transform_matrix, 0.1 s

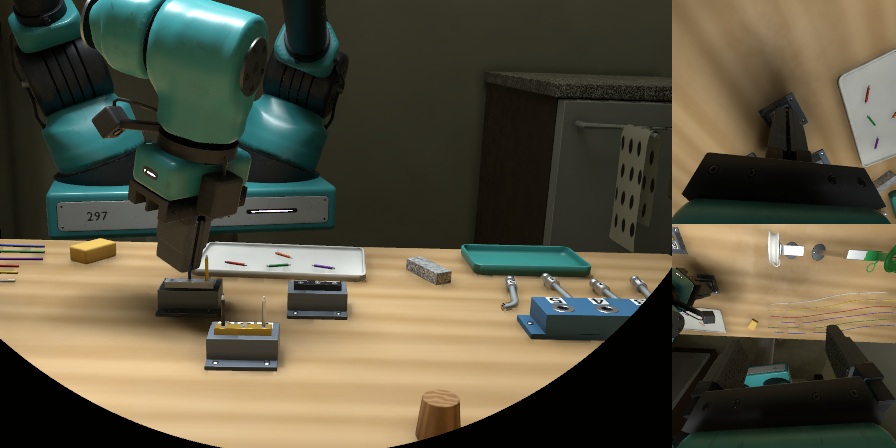R 643 -309 1145, 0 0 -100, 0 -100 0, 94. L 682 -66 874, -21 -15 -97, -60 80 1, 2. Camera 1346 -107 1067, -93 27 -24, 27 96 3
right matrix: 1.000 0.000 0.000 0.643 0.000 -1.000 0.000 -0.309 0.000 0.000 -1.000 1.145; gripper: 0.094
left matrix: -0.773 -0.597 -0.214 0.682 -0.578 0.802 -0.149 -0.066 0.261 0.009 -0.965 0.874; gripper: 0.002

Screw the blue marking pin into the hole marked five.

left matrix: -0.932 -0.261 -0.250 0.680 -0.256 0.965 -0.053 -0.062 0.255 0.014 -0.967 0.874; gripper: 0.000
